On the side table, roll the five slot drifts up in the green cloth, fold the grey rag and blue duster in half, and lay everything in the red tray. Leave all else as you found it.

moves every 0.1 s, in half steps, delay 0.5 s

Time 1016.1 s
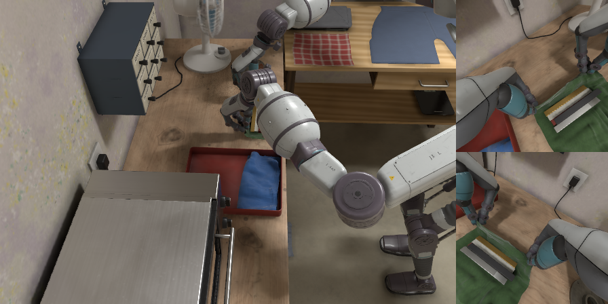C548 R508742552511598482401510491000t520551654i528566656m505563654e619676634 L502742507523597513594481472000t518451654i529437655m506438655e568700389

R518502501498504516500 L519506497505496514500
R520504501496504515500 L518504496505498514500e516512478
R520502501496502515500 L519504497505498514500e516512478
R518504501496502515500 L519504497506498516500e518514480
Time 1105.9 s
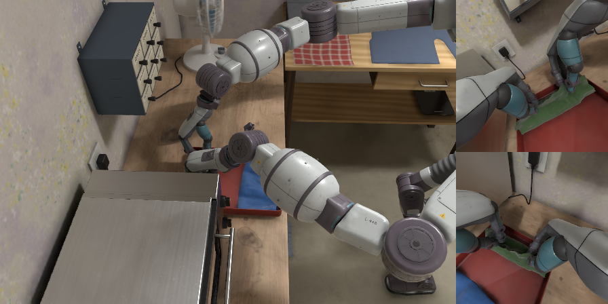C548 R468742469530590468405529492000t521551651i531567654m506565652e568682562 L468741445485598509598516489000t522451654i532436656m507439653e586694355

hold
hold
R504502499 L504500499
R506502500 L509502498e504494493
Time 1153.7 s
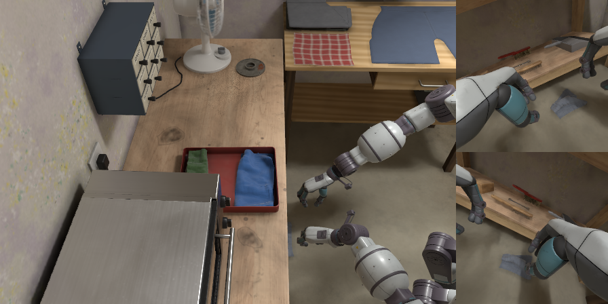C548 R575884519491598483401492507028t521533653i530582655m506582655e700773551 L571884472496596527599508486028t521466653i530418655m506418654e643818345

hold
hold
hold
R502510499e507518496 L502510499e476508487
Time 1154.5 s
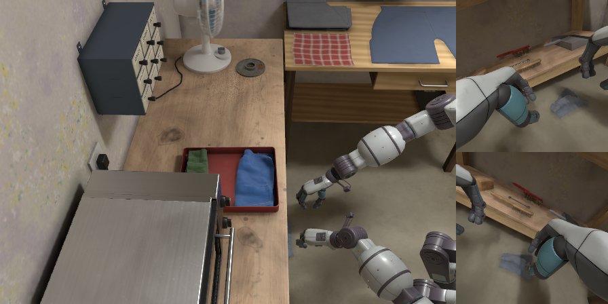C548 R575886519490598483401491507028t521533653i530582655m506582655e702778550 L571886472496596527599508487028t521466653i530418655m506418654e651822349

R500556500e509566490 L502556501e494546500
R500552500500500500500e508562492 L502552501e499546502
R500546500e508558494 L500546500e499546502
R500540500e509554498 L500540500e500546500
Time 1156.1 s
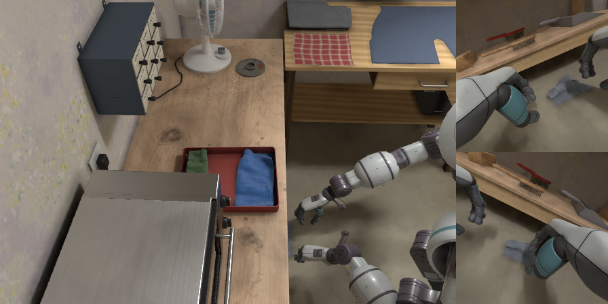C548 R575921519491598483401492507028t521533653i530582655m506582655e709823546 L571921471496596527599508486028t521466653i530418655m506418654e641857345

R498530499e508546492 L499530502e498536499
R500522500e508538492 L500522500e497530497
R500512500e509524490 L500512500
R500504500
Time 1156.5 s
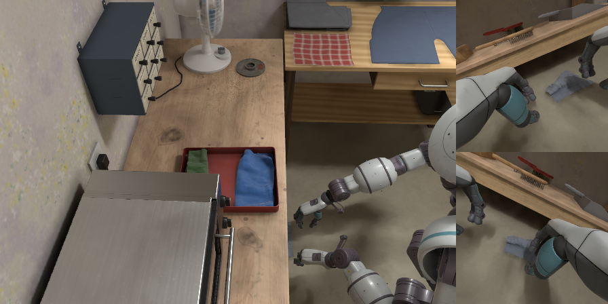C548 R575929519491598483401492507028t521533653i530582655m506582655e710834545 L571929471496596527599508487028t521466653i530418655m506418654e641866345

hold
hold
hold
R493504502498500499500m500501500 L496504507t500501500i500499500m500499500
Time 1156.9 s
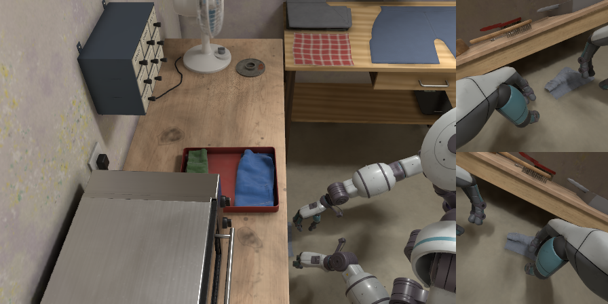C548 R575935519491598483401492507028t521533653i530582655m506582655e711842543 L571935472495596527599508487028t521466653i530418655m506418654e640872344

R486506505497500497500t500496500i500504500m500504500 L489506516501498496500t500505500i500496500m500496500
R478510506493502494500m500505500 L484510529504498495500m500496500
R469514508491502494500 L477512537504498493500i500497500e457506530
R460518510490502491500 L471518546505496491500e435506534
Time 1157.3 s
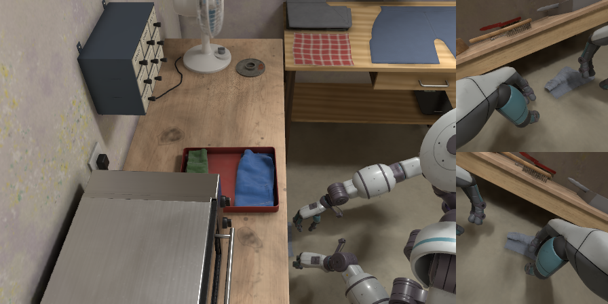C548 R575935519491598483401492507028t521533653i530582655m506582655e711842543 L571935472495596527599508487028t521466653i530418655m506418654e640871344

R453520512487502488500i500501500 L465520553505496489500e436504545
R451520514485502488500 L468520558506496487500e431502550
R450518515487504488500 L466518557506496487500e432498550
R449518511489504489500 L462522554505494489500e448498554
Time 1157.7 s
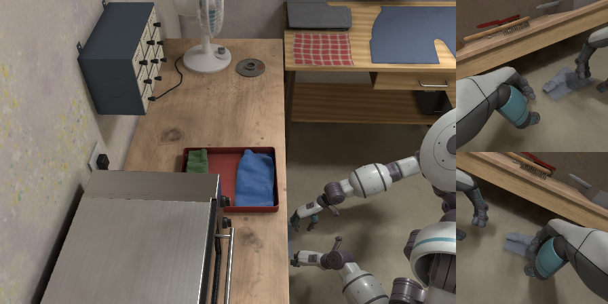C548 R570937520494598479400495508036t521530653i530586655m506587655e705842544 L568937477498596529599505488037t521471653i530414655m506414654e636873350

R449518511488502491500 L464520557505496489500
R449516511493502494500 L456520548505496491500
R450514507 L446518537504498493500
R456510502 L447516521
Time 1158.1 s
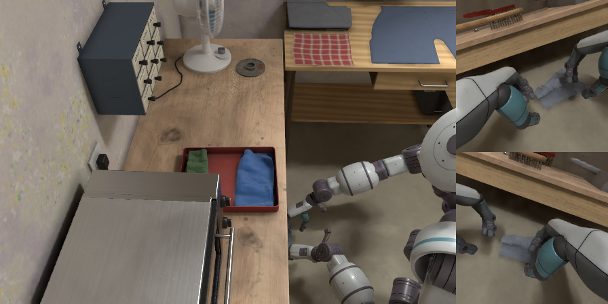C548 R561941523502595469401505509037t521529653i530587655m506587655e690842545 L561941489505595532600497491037t521471653i530414655m506414654e622873359

R464506503 L452512508
R474506503 L465510501e475494510
R481504501 L473506501500498500500e478496506
R489502501 L485504500e489498503
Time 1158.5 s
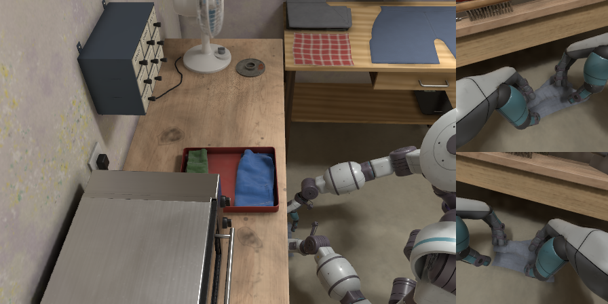C548 R550944524506593463401510510037t521529653i530587655m506587655e676844542 L553946500511593535599490493037t521471653i530414655m506414654e615872372

L496500501500500500500
R500500500
hold
hold
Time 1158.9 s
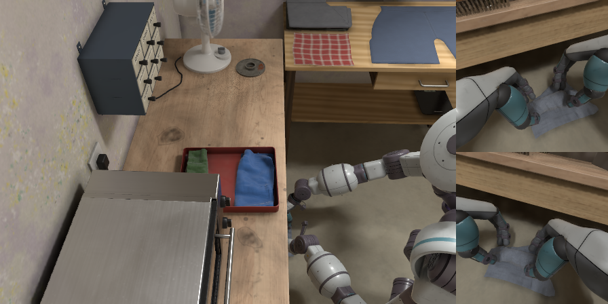C548 R544945525506593464401510510037t521529653i530587655m506587655e670845540 L545948501512593535599490494037t521471653i530414655m506414654e609871375

hold
R498502501 L498502499
R496506501 L496506499
R492508500 L494508500
R492510500498498499500 L494508500
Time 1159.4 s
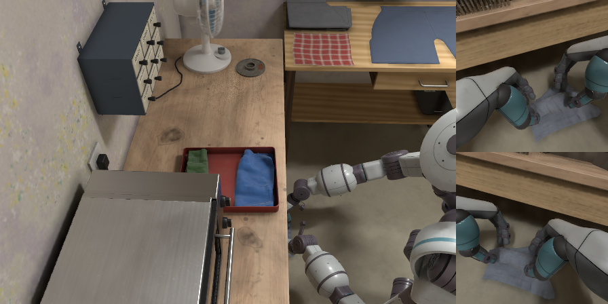C548 R543946525506593464401510510037t521529653i530587655m506587655e670845539 L544948501512593535599490494037t521471653i530414655m506414654e609871375

R492508500 L494508500
R493510502 L496508501
R493510502 L496508501
R492508500 L494508500
R492508500 L494510498
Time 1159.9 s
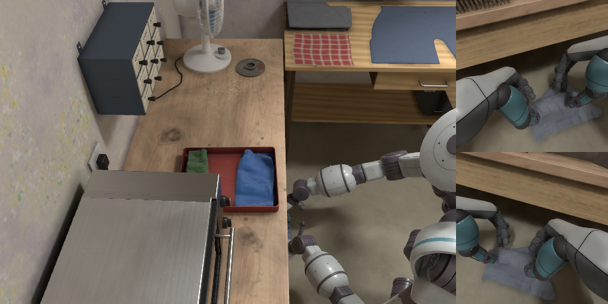C548 R542947525506593464401510510037t521529653i530587655m506587655e667845538 L543949501512593535599490494037t521471653i530414655m506414654e608871376

R494510500 L496510499
R498512501 L498510499
R500512500 L498510501
R500512500 L500510500
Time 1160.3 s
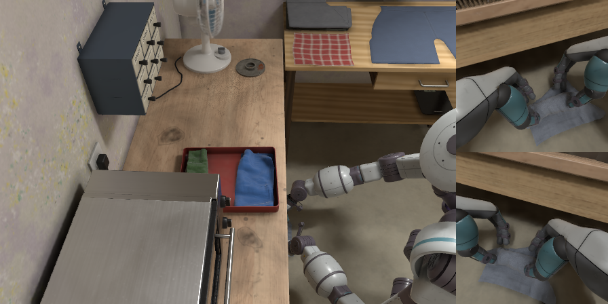C548 R541949525506593463401510509037t521529653i530587655m506587655e665846537 L542951502512593535599490494037t521471653i530414655m506414654e608871377

R498512499 L500510500
R498512499 L500510500
R498510499 L498510501
R499512502 L498510499
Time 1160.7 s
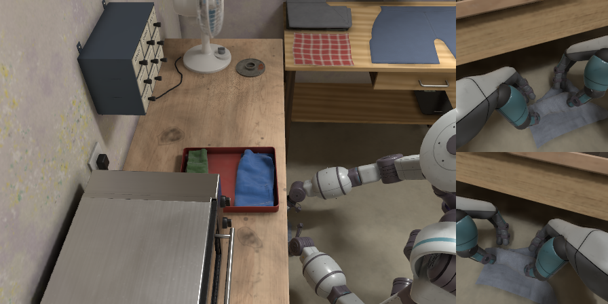C548 R540951525506593463401510509037t521529653i530587655m506587655e663847535 L541953502512593535599490494037t521471653i530414655m506414654e607871377

R500510500 L498510499
R500506500
R500500500 L500500500m500499501
L502500501m500498501
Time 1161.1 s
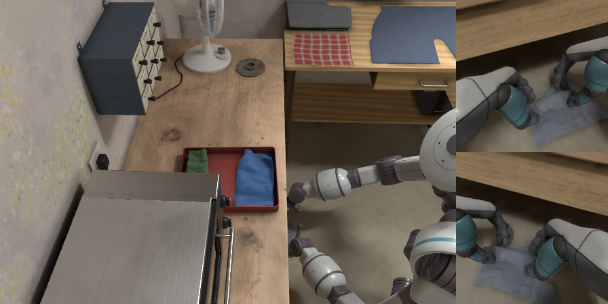C548 R539953525506593463401510509037t521529653i530587655m506587655e662848533 L541955502512593535599490494037t521471653i530414655m506414654e608871378

Lm500498501
R500500500
hold
Lm500498501
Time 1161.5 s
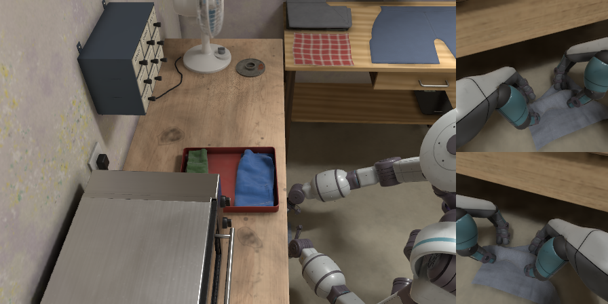C548 R539955525506593463401510509037t521529653i530587655m506587655e661848533 L541956502512593535599490494037t521471653i530414655m506414654e608871379

Rt501503500i500498500m500498500 Lt500498500i500502500m500500501
Rt501506500i500495500m500495500 L499500502t500495500i500506500m500504501
Ri500495500m500495500 Lm500505500
Rt500505500i500495500m500494500 Lt500496500i500506500m500506500
Rt500504500i500495500m500494500 Lt500496500i500506500m500506500
Rt500504500i500495500m500494500 Li500506500m500505500
Rt500504500i500495500m500494500 Lt500496500i500506500m500506500
Rt500504500i500495500m500494500 Lt500496500i500506500m500506500
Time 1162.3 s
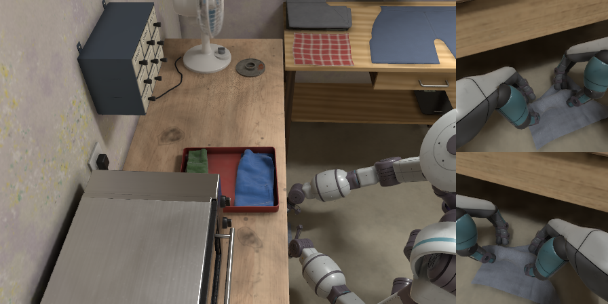C548 R539955525506593463401510509030t522533653i530584655m506584655e661848533 L541956502512593535599490494032t521468653i530417655m506416655e608871379

Rt499505500i500495500m500494500 Lt500496500i500506500m500506500
Rt499505500i500494500m500494500 Lt500496500i500506500m500506500
Rt500505500i500494500m500494500 Lt500496500i500507499m500506499
Rt500505500i500494500m500494500 Lt500496500i500507499m500506499
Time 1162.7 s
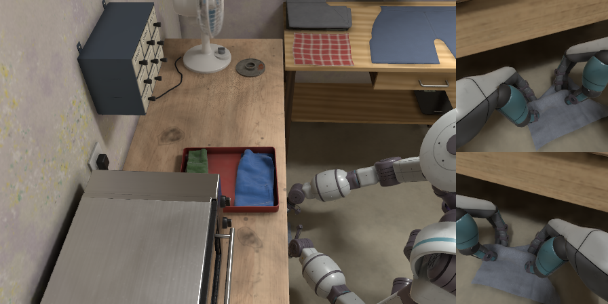C548 R539955525506593463401510509018t522538653i530578655m506577655e661848533 L541956502512593535599490494020t522464653i530425655m506423655e608871379

Rt500505500i500494500m500494500 Lt500495500i500506499m500505500
Rt500505500i500494500m500494500 Lt499495500i500504500m500504500
Rt500506500i500493499m500496499 Lt499495500m500505500
Rt500507499 Lt500493500
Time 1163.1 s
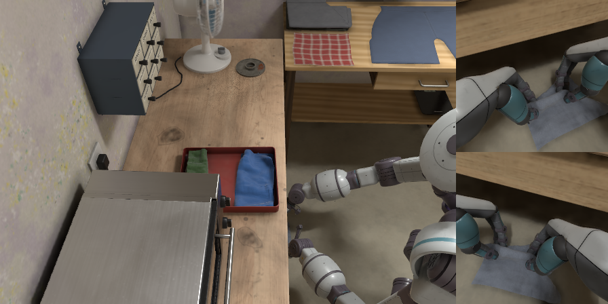C548 R539955525506593463401510509007t521543653i530572655m506570655e661848533 L541956502512593535599490494009t522460653i530431655m506429655e608871379

Rt500509497i500493497m500497498 Lt500492499
Rt501517494i499487495m500494497 Lt500493498i500506498
Rt502525491i498483493m501492496 Lt501485495i499512496m500505498
Rt503528490i498483493m501493496 Lt502477491i498517493m501508496
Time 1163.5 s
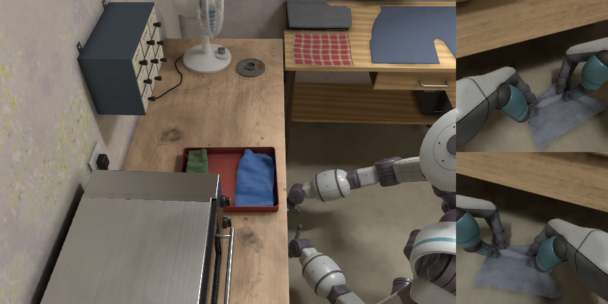C548 R539955525506593463401510509000t521547654i530566656m506563656e661848533 L541956502512593535599490494000t521455654i530436655m506436654e608871379

Lt502474490i498518492
hold
R500502500 L500498500t503475491
hold
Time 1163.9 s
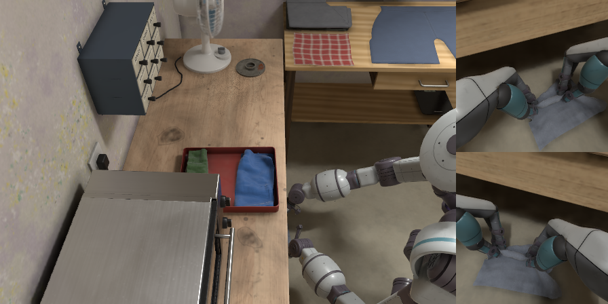C548 R539955525506593463401510509000t521546655i530563655m506560654e661848533 L541956502512593535599490494000t521454654i531436656m506439655e608871379

hold
hold
hold
hold
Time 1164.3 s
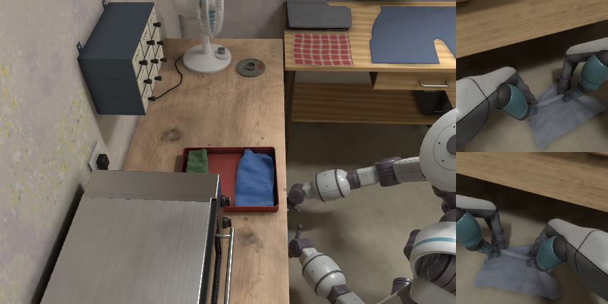C548 R539955525506593463401510509000t520547654i527564655m506561654e661848533 L541956502512593535599490494000t521453654i528435655m506439654e608871379

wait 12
R506494500 L506494500
R511486499 L513488499
R519478499 L519480499
R523472498 L523474498
R532466498 L532464498
R536458497 L536458497
R538456498 L540456498
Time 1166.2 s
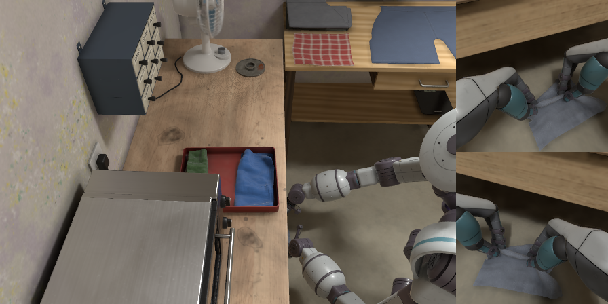C548 R540954525506593463401510509000t520547654i527564655m506561654e663848534 L542955502512593535599490494000t521453654i528435655m506439654e608871378

R538456498 L540458498e516504479
R538458498 L540458498e510502478
R538456496 L538458496e499500475
R538456496 L538456496e486496474
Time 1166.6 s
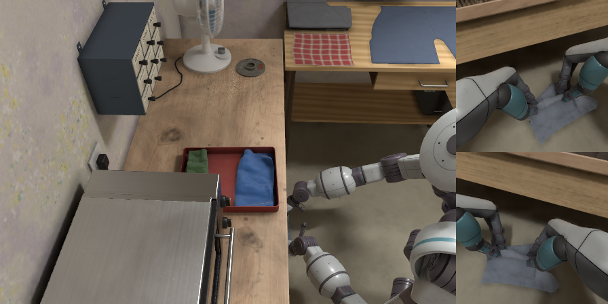C548 R546948525506593464401510510000t520547654i527564655m506561654e673846539 L547948501512593535599490494000t521453654i528435655m506439654e613872374

R538456498 L540458498e492498477
R538456498 L538458498
R538458496 L538458498
R532462496e534474522 L534462499
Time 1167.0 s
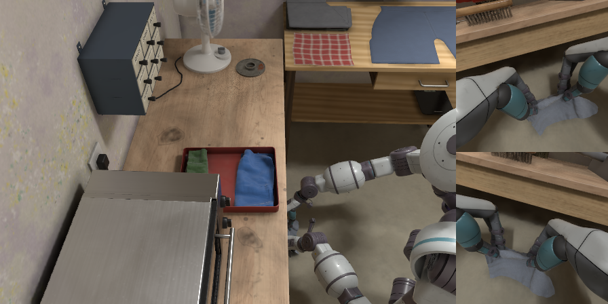C548 R554938524506593464401510510000t520547654i527564655m506561654e684842545 L555939501511593535599490494000t521453654i528435655m506439654e615873369

R525470499 L529470500
R521478499 L521478499
R515484498 L516486500
R508492500 L508492500
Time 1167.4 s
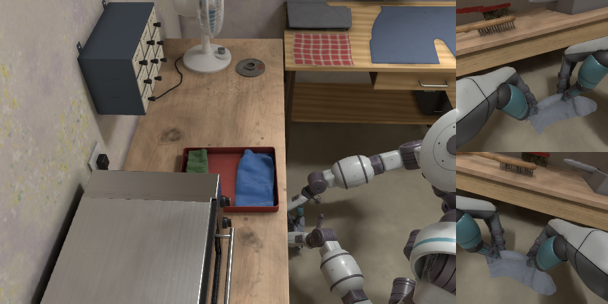C548 R562929523506593464401510510000t520547654i527564655m506561654e694838550 L563930500511593536599490494000t521453654i528435655m506439654e616873366

hold
hold
hold
hold
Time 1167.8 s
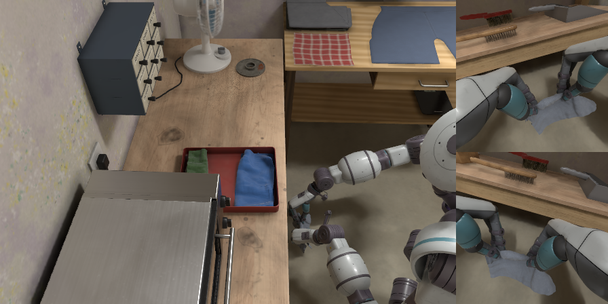C548 R567923523506593464401510510000t520547654i527564655m506561654e699834553 L569924499511593536599490494000t521453654i528435655m506439654e619873365

hold
hold
hold
hold
